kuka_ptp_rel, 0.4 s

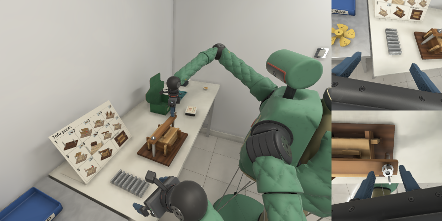R joints 117 25 -109 114 -70 74 60, 636 39 181, 0 0 -100, 37 -93 0, 54. L joints -41 47 81 139 -88 84 3, 376 612 232, 73 -16 -66, -15 -99 8, 110. Torso joints 547. Base. Camera 139 871 753, 48 -72 -50, -83 -55 0

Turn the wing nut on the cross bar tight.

R: PTP_REL {A1 0.66, A2 -1.45, A3 1.61, A4 3.15, A5 0.53, A6 -0.22, A7 2.70}
